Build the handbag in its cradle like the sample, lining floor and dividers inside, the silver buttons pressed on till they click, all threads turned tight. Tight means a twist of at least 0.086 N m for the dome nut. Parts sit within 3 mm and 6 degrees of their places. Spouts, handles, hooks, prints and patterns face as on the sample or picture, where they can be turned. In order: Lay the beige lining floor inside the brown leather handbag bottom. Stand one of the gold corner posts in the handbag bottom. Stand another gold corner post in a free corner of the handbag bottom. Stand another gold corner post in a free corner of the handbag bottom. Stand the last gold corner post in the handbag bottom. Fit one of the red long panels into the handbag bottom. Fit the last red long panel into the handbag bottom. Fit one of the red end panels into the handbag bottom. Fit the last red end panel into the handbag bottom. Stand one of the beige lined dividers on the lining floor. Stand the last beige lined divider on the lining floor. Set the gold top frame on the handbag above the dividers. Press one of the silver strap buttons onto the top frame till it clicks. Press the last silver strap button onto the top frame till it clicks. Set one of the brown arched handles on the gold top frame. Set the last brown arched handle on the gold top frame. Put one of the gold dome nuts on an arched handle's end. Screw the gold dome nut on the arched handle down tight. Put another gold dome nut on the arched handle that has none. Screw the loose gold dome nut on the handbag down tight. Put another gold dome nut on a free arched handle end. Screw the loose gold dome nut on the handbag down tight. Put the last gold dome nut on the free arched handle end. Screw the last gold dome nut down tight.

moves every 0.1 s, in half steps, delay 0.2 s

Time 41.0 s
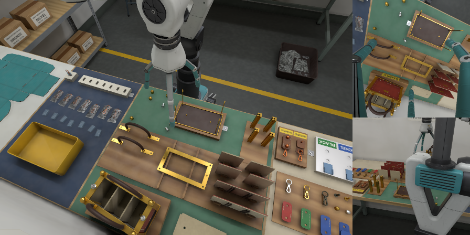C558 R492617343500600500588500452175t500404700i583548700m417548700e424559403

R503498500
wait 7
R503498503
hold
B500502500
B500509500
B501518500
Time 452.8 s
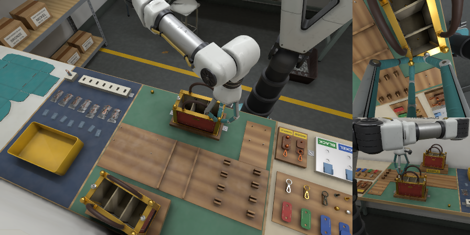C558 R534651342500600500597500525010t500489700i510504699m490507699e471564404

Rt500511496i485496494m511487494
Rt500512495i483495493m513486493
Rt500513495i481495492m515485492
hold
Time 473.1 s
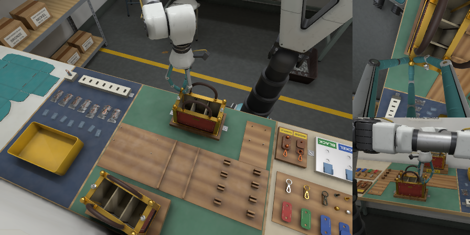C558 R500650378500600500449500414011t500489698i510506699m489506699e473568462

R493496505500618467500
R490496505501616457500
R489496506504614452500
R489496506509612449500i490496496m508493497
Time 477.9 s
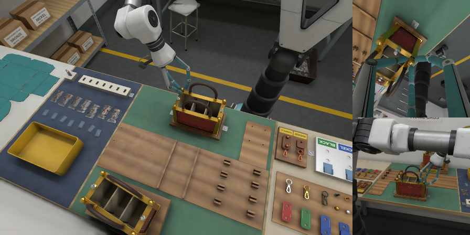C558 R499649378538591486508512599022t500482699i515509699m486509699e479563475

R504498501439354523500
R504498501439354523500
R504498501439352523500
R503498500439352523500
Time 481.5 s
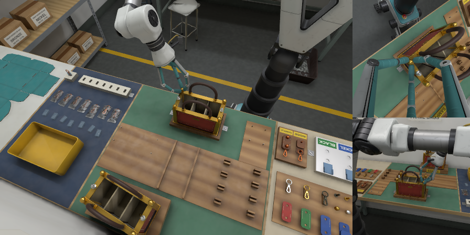C558 R499649378538591485506482402011t500487698i510506699m490506698e479562475

hold
hold
R503500503483456506500t500503499i494498498m504494498
R503500503465414514500t500501500i498499500m501498500
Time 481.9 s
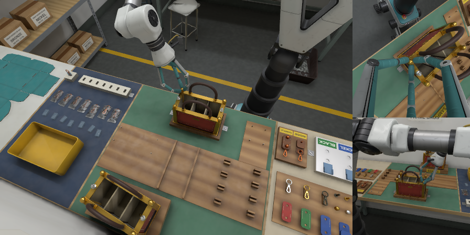C558 R499649378538591485505482402011t500487698i509506698m490506698e479563475

R503500503450378519500t500499500i501500500m500501500
R503500503444366522500t500499500m500501500
R504500501443360521500t500498500i502499500m499501500
R503498500442360522500t500499500
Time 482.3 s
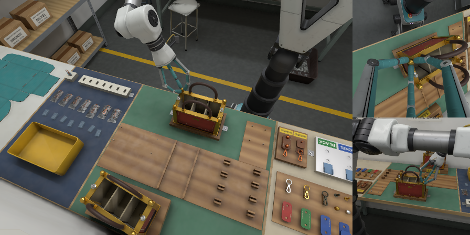C558 R499649378538591485538470413013t500487698i510508699m489506698e479563475

R503498500442360522500
R503498500442362522500
R504498501442362522500
R504498501443362521500
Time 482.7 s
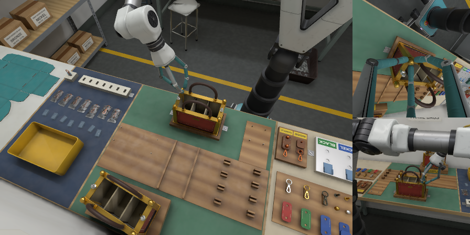C558 R499650378538591486588459476016t500485698i512507699m487507698e479563475

R503496500442360522500
R503496500442360522500
R503496500442360522500
R504498501442360522500
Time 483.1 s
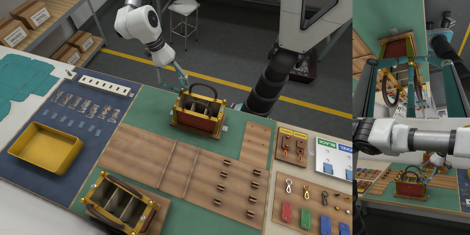C558 R499650378538591486580475555016t500485698i512507699m487507698e479563475

R503498500442362522500
R503498500442362522500t500499500i502501500m499501500
R503498500442362522500
R504498501442360522500t500499501m499501501
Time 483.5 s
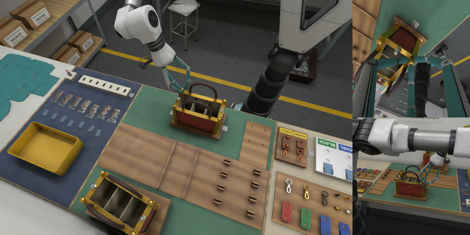C558 R499650378538591486509512599016t500485698i512507699m487507698e479563475

R503498500443360521500t500499501m499501501
R501496501443360521500t500499501i501500500m499501501
R503496500443360521500t500499500
R503498500442362522500
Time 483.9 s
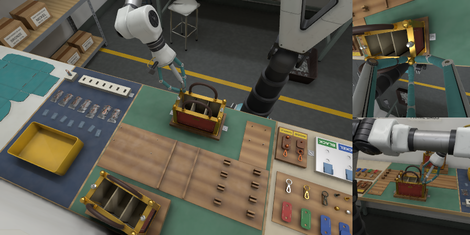C558 R499650378538591486438536569020t500484699i514508699m486508699e479563475

R504498501440362521500e502502507
R503498500447376519500t500503500i498499500m502499500
R503496500476446508500t500504500i496498500m504497500
R503498500513528495500t500504500m504498500
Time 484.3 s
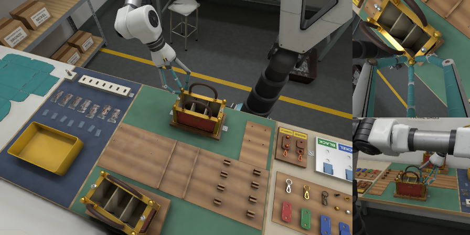C558 R499650378538591486408539504021t500483699i515508699m486508699e479563475

R504498501540594485500t500503499i496498499m504498499
R504498501553626481500t500507498i492495497m509495497
R503498500557636479500t500507497i490495496m509493496
R503498500557638479500m508492496
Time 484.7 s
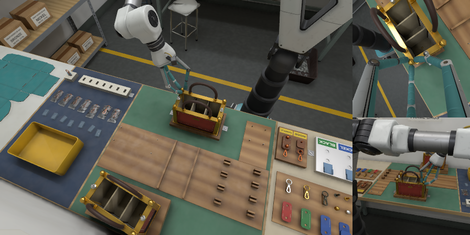C558 R499650378538591486408539505013t500487699i512506699m490508699e479563475

R503498500557638479500
R503496500557638479500t500504499i495498499m503495498
R503496500558640478500
R504498501558640478500i495499499m504494498
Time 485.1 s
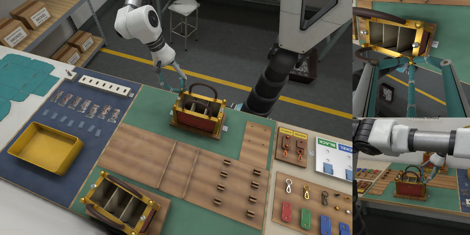C558 R499650378538591486438537569011t500487698i510505698m491507699e479563475

R503498500560640479500
R503500500560638479500i494499498m505494497
R503500500560638479500t500505499i493498498m506494497
R503500500558640478500t500506498i492497497m507493496
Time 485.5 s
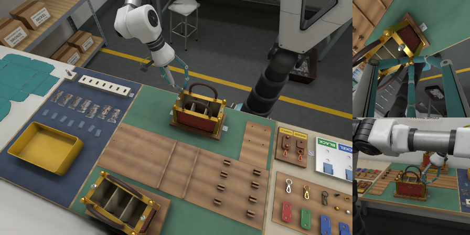C558 R499649378538591486509512599012t500488698i511505699m490506699e479563475

R504498501557640479500i491497497m508493496
R503500503558640478500e500500506
R503498503560640479500
R504500501560638479500i491496497
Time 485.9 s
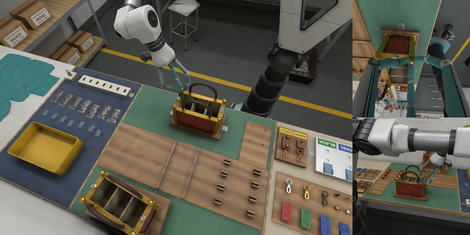C558 R499649378538591486575479563011t500489698i511506699m490506699e479562475

R504500501560638479500
R504500501558638478500
R504500501558640478500i493494497
R504500501558640478500
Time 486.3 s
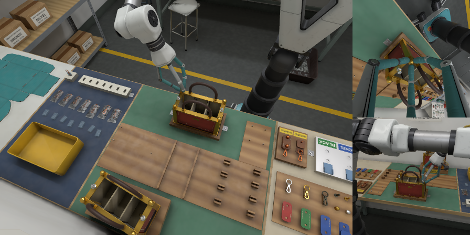C558 R499649378538591486591460486011t500488698i509507699m490506698e479563475

R504500501560640479500
R504500501556632481500
R504500501540596485500i491496497m504492499
R504500501524556492500
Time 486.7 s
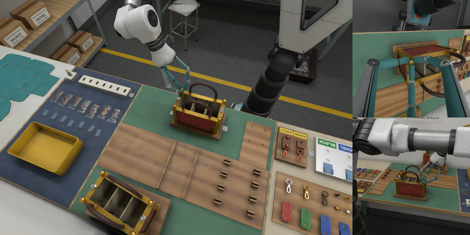C558 R499649378538591486546467418010t500488698i510506699m492507697e479562475

Rt500505499i492498497m501492499
hold
hold
hold
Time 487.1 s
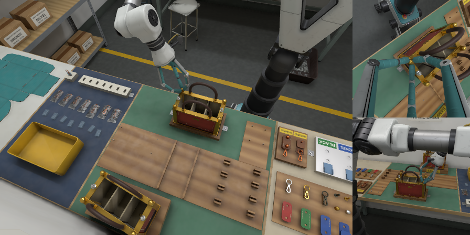C558 R499649378538591486506482402010t500488698i510505699m492507698e479562475

R503498500
Rt500506498i492496497m506493498
hold
hold
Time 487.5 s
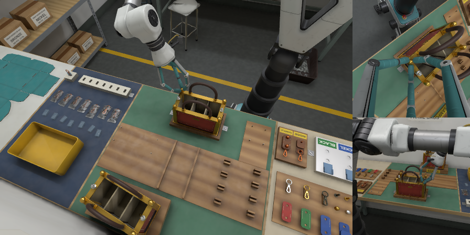C558 R499649378538591486505483402010t500488699i509506698m489505698e479562475

R503498500500500500500
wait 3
R504502501480456507500t500504499i496498499m505496499
R504504501464414513500t500501500i499499500m501499500
R504504501448378518500t500499500i501500500m499500500
R504504501443364521500t500499500i502500500m499501500
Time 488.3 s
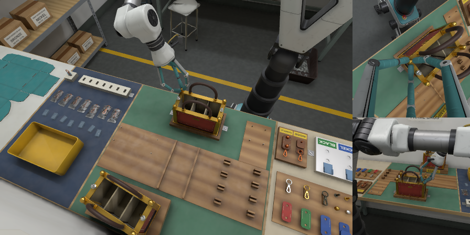C558 R499649378538591486508481402010t500488699i508505698m490505699e479562475

R504502501442360522500t500498500i502500500m499501500
R503500500442360522500i501500500
R503498500442360522500
R503498500442360522500m500501499
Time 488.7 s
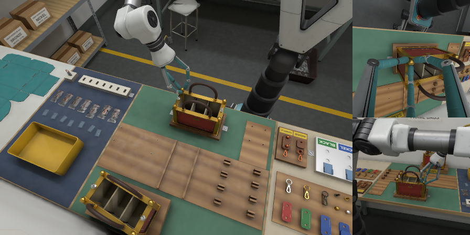C558 R499650378539591486569461439015t500486699i511507698m487506699e479562475

R503498500442360522500
R503496500442362522500
R504496501442362522500
R503498500442360522500t500499500i501500500m499501501
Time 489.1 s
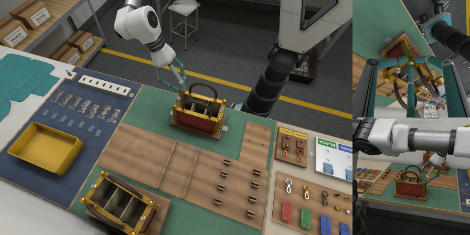C558 R499650378539591486592464517016t500485699i512507698m487507698e478563474

R503498500442360522500i502501500
R503498500442360522500t500498501i502501501m499501501
R503498500442360522500i502501501
R504498501442360522500t500499500
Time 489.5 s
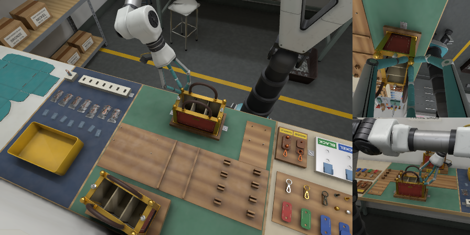C558 R499650378538591486554490584018t500484699i513507698m486508699e478563474

R503498503443360521500m500501500
R501498501443362521500
R503498500441362520500
R503498500441360520500
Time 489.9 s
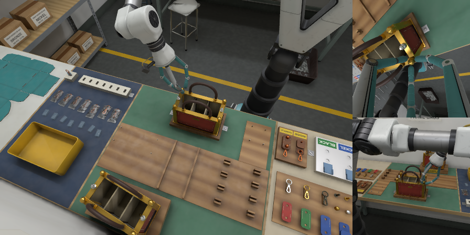C558 R499650378538592486479523595021t500483699i514508699m485508699e478562474

R504498501440360521500
R503498500442360522500
R503498500442360522500
R503498500447374519500t500502500i498499500m502498500
